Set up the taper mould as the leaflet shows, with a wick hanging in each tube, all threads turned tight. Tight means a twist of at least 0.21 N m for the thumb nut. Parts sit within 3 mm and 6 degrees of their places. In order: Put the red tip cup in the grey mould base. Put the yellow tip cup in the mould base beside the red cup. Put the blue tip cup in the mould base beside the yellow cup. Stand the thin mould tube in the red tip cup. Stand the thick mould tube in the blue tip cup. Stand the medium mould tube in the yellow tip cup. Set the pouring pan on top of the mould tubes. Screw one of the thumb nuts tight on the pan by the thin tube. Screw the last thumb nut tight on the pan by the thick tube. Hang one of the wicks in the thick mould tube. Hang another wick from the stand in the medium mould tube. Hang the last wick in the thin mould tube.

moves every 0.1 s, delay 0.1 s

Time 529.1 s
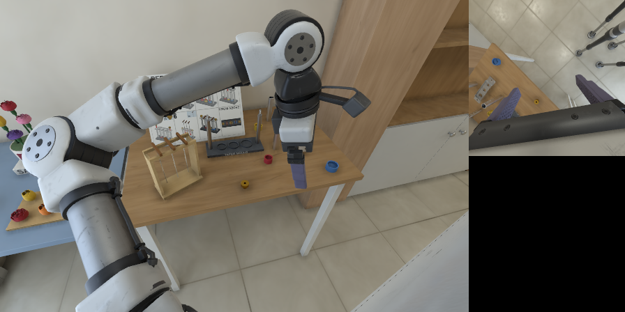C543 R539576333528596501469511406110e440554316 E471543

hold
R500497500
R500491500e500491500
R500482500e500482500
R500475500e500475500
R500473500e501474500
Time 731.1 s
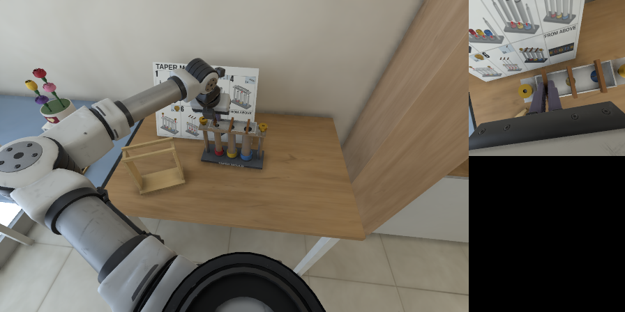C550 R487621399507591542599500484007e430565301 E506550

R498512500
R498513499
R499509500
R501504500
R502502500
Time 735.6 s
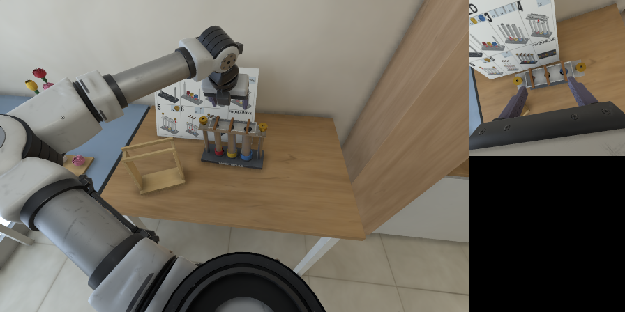C550 R500599388508589545599500483080e431553298 E506550

done
